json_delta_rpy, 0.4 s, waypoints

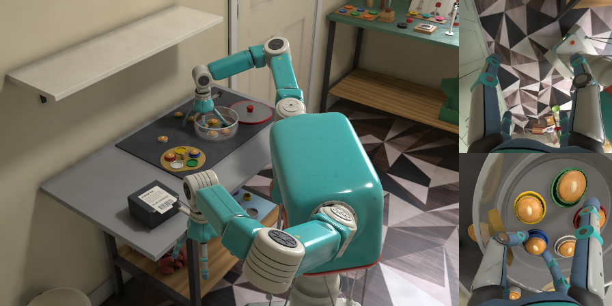R 348 -564 32, -1 -1 -100, 8 100 -1, 34, tips 0 -23 123, 88 0 115, 0 24 123, -81 0 119. L 371 227 146, 1 0 -100, 0 -100 0, 126, tips 0 73 123, 73 0 123, 0 -73 123, -73 0 123. Base. Camera 369 1126 1081, -6 -82 -57, -100 7 0

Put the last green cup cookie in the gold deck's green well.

{"right": {"position": {"x": -0.6, "y": -0.2, "z": 11.2}, "grip": 0.35, "thumb": {"thumb_x": 0.0, "thumb_y": -5.2, "thumb_z": 0.0}, "index": {"index_x": 4.5, "index_y": 0.0, "index_z": -3.5}, "middle": {"middle_x": 0.0, "middle_y": 4.6, "middle_z": 0.0}, "ring": {"ring_x": -9.0, "ring_y": 0.0, "ring_z": -6.0}}, "left": {"position": {"x": -0.1, "y": 0.0, "z": 0.0}}}
